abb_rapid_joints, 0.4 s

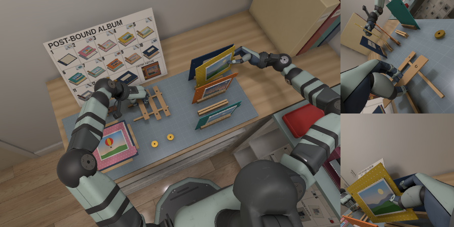R joints 126 69 23 83 -37 -42 8, 545 -315 168, -1 99 -16, 100 2 3, 0, tips 13 34 104, 17 47 106, 3 46 105, -10 47 103. L joints 126 18 33 78 -1 -51 -83, 554 69 89, 0 -1 -100, 0 100 -1, 17, tips 13 -25 105, 19 -54 105, 6 -55 105, -8 -35 49. Torso joints 638. Base. Camera 154 119 952, 33 -15 -93, -40 -92 1
T_ROB_R: MoveAbsJ [126.4,69.1,23.3,83.0,-36.9,-42.4,8.4], vmax, fine, tool0;
T_ROB_R: g_MoveTo 0.0;
T_ROB_R: Set_thumb [13.0,34.5,104.1];
T_ROB_R: Set_index [16.7,47.2,106.2];
T_ROB_R: Set_middle [3.3,46.3,105.1];
T_ROB_R: Set_ring [-10.1,46.9,102.6];
T_ROB_L: MoveAbsJ [125.8,17.9,33.2,77.7,-1.2,-50.9,-82.8], vmax, fine, tool0;
T_ROB_L: g_MoveTo 16.6;
T_ROB_L: Set_thumb [12.6,-25.2,104.5];
T_ROB_L: Set_index [19.5,-54.2,105.0];
T_ROB_L: Set_middle [5.7,-54.5,105.1];
T_ROB_L: Set_ring [-8.5,-34.8,48.8];
Set_torso [637.8];
Set_base [0.0,0.0,0.0];

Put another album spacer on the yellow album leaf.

T_ROB_R: MoveAbsJ [146.9,67.9,17.3,87.4,-25.0,-43.6,13.3], vmax, fine, tool0;
T_ROB_R: Set_thumb [14.7,50.9,96.8];
T_ROB_R: Set_index [16.5,37.6,102.8];
T_ROB_R: Set_middle [4.1,41.6,102.9];
T_ROB_R: Set_ring [-10.1,46.5,102.5];
T_ROB_L: MoveAbsJ [133.0,25.6,29.0,83.4,0.6,-54.9,-87.4], vmax, fine, tool0;
T_ROB_L: g_MoveTo 1.7;
T_ROB_L: Set_thumb [13.7,-31.5,102.7];
T_ROB_L: Set_index [19.0,-50.6,104.0];
T_ROB_L: Set_middle [5.5,-51.9,104.3];
T_ROB_L: Set_ring [-8.4,-34.8,48.7];
Set_base [-0.1,0.2,0.0];
